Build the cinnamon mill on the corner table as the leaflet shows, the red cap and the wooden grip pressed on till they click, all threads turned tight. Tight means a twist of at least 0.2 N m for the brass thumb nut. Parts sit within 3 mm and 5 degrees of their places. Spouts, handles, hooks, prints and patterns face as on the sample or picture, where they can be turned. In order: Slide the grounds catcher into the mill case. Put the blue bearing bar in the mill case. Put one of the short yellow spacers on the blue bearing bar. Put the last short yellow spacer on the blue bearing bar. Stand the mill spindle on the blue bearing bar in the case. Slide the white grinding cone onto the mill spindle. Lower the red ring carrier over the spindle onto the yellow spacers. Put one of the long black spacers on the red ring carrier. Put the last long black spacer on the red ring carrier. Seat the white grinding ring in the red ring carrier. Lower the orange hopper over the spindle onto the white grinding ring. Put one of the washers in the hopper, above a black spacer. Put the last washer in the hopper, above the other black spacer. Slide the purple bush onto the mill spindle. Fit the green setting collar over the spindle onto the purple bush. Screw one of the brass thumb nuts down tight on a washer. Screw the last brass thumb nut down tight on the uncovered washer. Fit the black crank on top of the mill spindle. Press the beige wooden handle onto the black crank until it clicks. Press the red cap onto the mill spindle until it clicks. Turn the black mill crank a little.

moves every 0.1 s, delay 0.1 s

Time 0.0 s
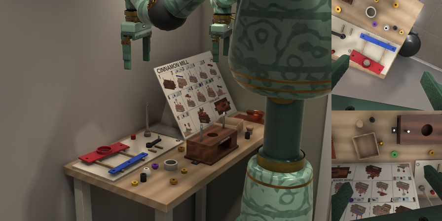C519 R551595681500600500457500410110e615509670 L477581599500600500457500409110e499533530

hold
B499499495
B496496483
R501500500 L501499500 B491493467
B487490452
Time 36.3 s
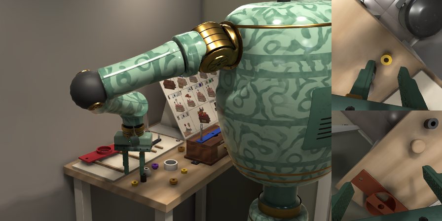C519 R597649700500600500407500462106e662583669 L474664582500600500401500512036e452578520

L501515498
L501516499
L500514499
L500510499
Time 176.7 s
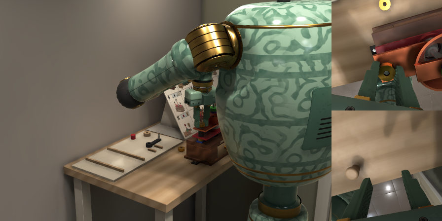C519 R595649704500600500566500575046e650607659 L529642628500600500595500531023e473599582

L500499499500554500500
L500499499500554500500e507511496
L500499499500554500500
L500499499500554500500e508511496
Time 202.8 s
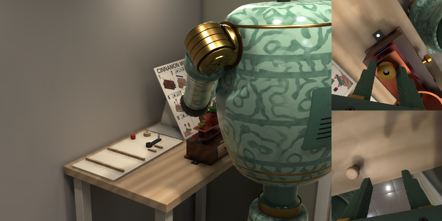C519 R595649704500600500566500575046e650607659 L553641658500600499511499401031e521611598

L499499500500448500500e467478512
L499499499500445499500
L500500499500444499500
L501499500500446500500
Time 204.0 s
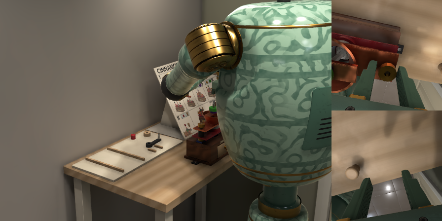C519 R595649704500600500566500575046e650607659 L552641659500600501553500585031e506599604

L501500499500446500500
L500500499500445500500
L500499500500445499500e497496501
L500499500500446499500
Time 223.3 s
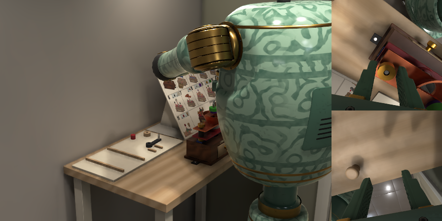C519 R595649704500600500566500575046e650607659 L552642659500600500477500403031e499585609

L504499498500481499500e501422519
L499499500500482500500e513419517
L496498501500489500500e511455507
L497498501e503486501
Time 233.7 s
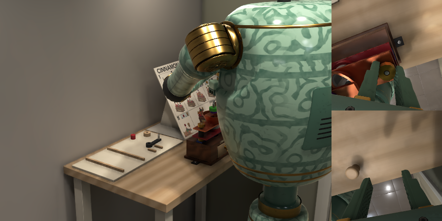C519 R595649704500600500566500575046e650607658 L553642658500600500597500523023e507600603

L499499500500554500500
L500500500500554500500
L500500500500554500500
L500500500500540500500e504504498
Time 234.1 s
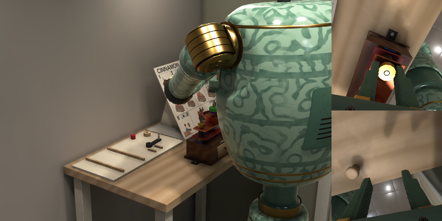C519 R595649704500600500566500575046e650607659 L553642659500600500583500445023e508602603

L499500500500519500500
hold
hold
L499499500500501500516
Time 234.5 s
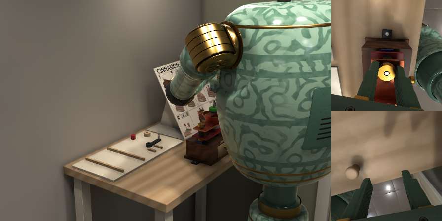C519 R596649704500600500566500575046e650607659 L553642659500600500567500425024e509603602

hold
hold
L501495499
L501488500500499500500
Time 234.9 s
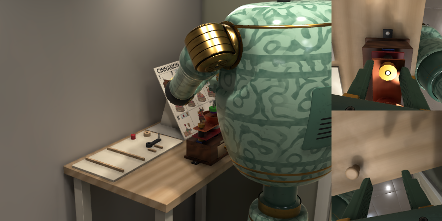C519 R595649704500600500566500575046e650607659 L552642659500600500566500425040e509603602

L498485502500494500500
L496486505500487500500
L492489506500483500500
L488493505500482500500
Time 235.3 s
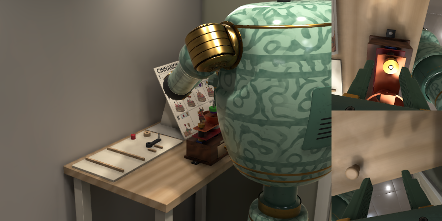C519 R595649704500600500566500575046e650607659 L551636660500600500575500434040e508599604

L484496504500481500500
L483499503500481500500
L484501502500482500500
L484502500500482500500
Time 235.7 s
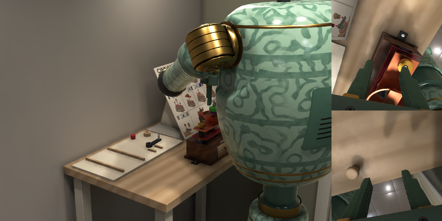C519 R595649704500600500566500575046e650607658 L544635662500600500591500459040e503596605

L484502500500481500500e491502495
L483503500500481500500
L484504499500482500500
L484504499500482500500
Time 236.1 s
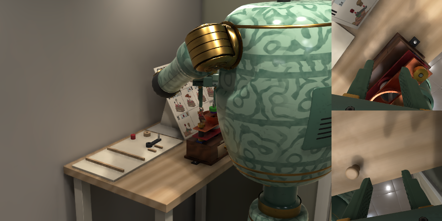C519 R595649704500600500566500575046e650607658 L537636662500600500599500487040e499597603

L484504499500481500500
L484505498500481500500
L485505498500482501500
L485505499500482501500
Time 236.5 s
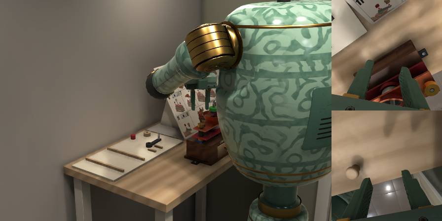C519 R595649704500600500566500575046e650607658 L530639662500600500599500516040e494597601

L485505499500481500500
L484506498500481500500
L484505498500482500500
L484505498500482500500e494504493
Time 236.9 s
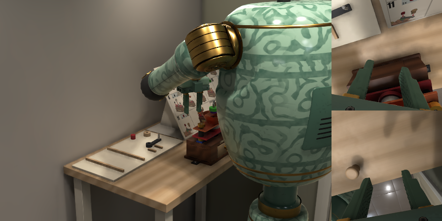C519 R595649704500600500566500575046e650607658 L523641662500600500590500544040e490597598

L485505498500481500500
L485506498500481500500
L485506498500482500500
L485506498500482500500
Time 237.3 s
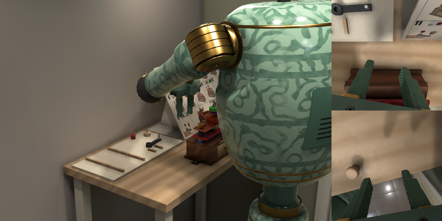C519 R595649704500600500566500575046e650607658 L516644661500600500574500568040e487599595

L484505498500481500500
L485505498500482500500
L485506498500482500500
L485506498500481500500
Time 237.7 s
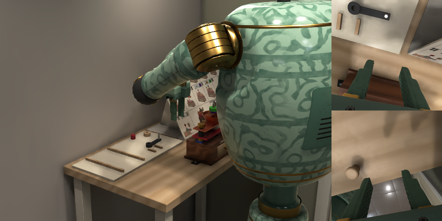C519 R595649704500600500566500575046e650607658 L509647660500600500552500586040e484599593

L485505498500481501500
L485505497500482501500
L485506497500482500500
L484506497500481500500
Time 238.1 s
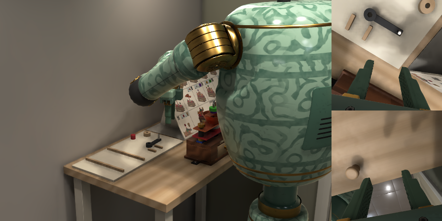C519 R595649704500600500566500575046e650607658 L502649660500600500525500597040e482599590

L484506497500481500500
L485507497500482500500
L486507497500482500500
L486506497500481500500
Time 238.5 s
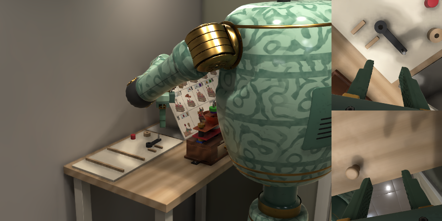C519 R595649704500600500566500575046e650607658 L495653659500600499496501600040e480600588

L485506496500481500500e498505493
L486507495501482500500
L486507495500482501500
L487507495500482500500
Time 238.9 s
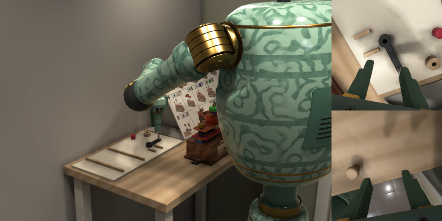C519 R595649704500600500566500575046e650607659 L489656657500600500467500594040e478602585

L488508494500482500500
L490508492500482500500
L493507492500485500500
L497505493500490500500
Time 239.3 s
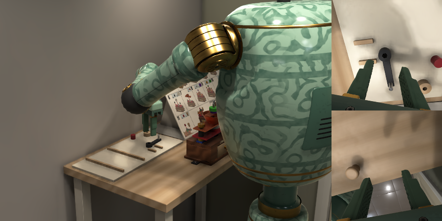C519 R595649704500600500566500575046e650607659 L484659654500600500442501582040e477603582

L499502496500495500500
hold
hold
L501501499
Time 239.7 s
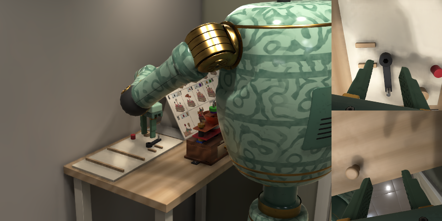C519 R595649704500600500566500575046e650607659 L483660653500600500437501577040e476603580

L501507499
L501513499500499501500
L501516499
L501517499
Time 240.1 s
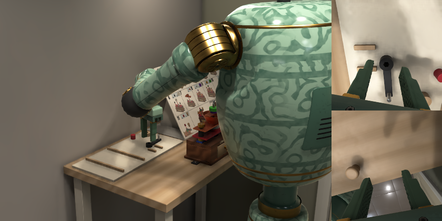C519 R595649704500600500566500575046e650607659 L484665652500600499436500577040e477605580

L500515500
L500511500501500500500
hold
L500501499
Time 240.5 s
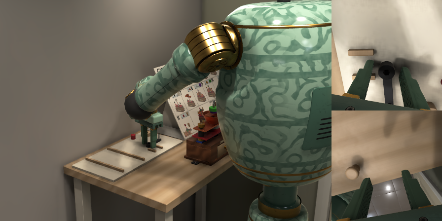C519 R595649704500600500566500575046e650607659 L484671652500600500436500577040e479607580

hold
hold
L500500500500500500460
hold
hold
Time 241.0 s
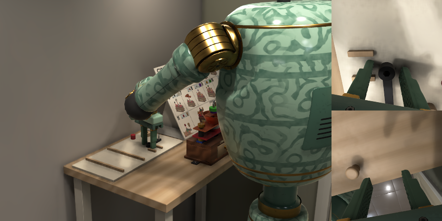C519 R595649704500600500566500575046e650607659 L484671652500600500436500577027e479607580

hold
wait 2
L501498500
L503491499500499500500
L506482499500498500500
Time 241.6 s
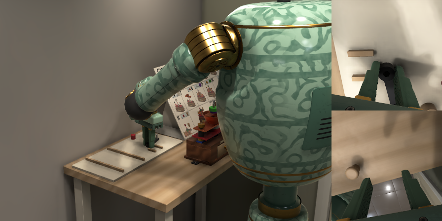C519 R595649704500600500566500575046e650607659 L484671652500600500436500577022e479607580

L516472498500497500500
L527464496500496500500
L534461495499495499500
L537461495499494499500
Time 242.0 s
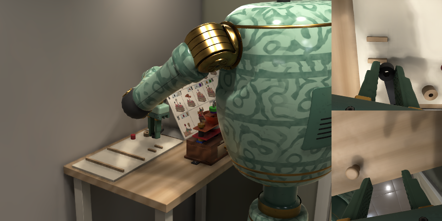C519 R595649704500600500566500575046e650607659 L491659652499600501433499574022e477605580

L538461495499494500500
L539461495499494500500
L539462495499495499500
L539462495499495499500
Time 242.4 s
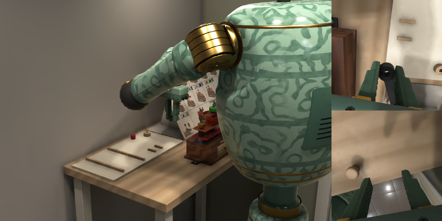C519 R595649704500600500566500575046e650607659 L507642649499600500426499567022e475599585

L539462495500494499500
L540462495500494499500
L540464495499495500500
L538468495499495500500e512471524
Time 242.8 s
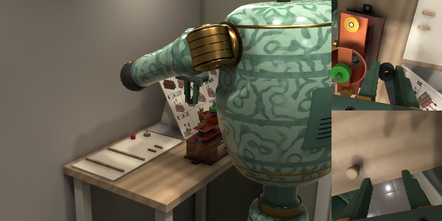C519 R595649704500600500566500575046e650607659 L524625647500600501421499561022e476586594

L530478496500496499500
L520489497500497499500
L509496498
hold
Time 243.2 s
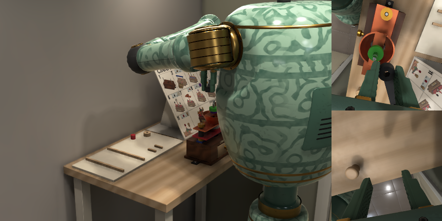C519 R595649704500600500566500575046e650608659 L537616645500600500417500556022e480577602

hold
L501500499500502500500
L503501498500505500500
L505503497500508500500
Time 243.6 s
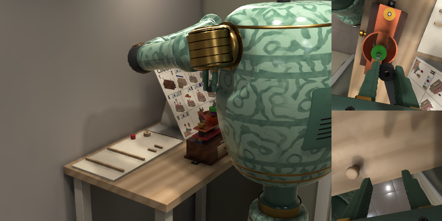C519 R595649704500600500566500575046e650608659 L538616645500600500418500557022e481577602

L506505496500511500500
L506507495500513500500
L505507495500512500500
L503505497500509500500e504510499
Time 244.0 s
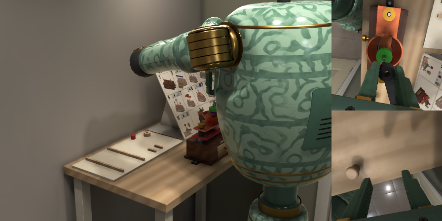C519 R595649704500600500566500575046e650608659 L540618643500600500429500571022e482580602

L501504499500506500500
L500506500
L500509499
L500508499
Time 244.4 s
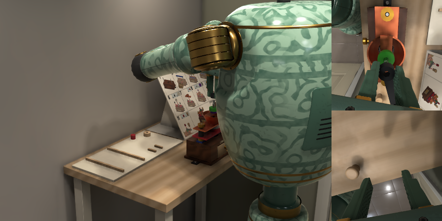C519 R595649704500600500566500575046e650608659 L541621643500600500435500576022e483583602

L500506500
L500508500
L500510499
L500508499
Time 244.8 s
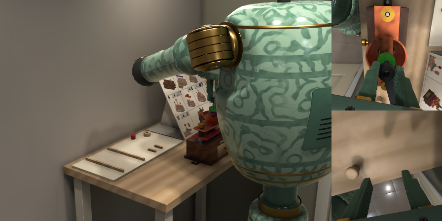C519 R595649704500600500566500575046e650608659 L541625643500600500435500576022e484586601

L500505500
L500502500
hold
hold
L500503499500493500500
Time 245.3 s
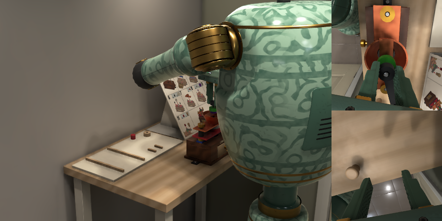C519 R595649704500600500566500575046e650608659 L541627643500600500435500576022e484589600

L500506499500485500500e501503498
L500506500500483500500e501503499
L501504500500484500500
L501501499500490500500
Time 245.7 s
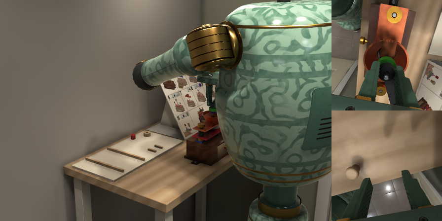C519 R595649704500600500566500575046e650607659 L541629643500600500422500563022e484589599

L500500499
hold
hold
R497502495
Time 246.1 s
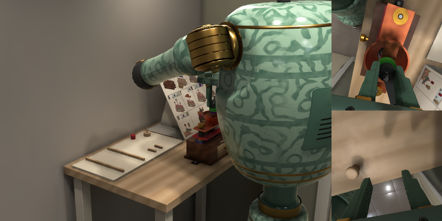C519 R595649704500600500566500575046e650608659 L541630643500600500417500556022e484589600

R492506489
R485511480
R479516473
R478520471
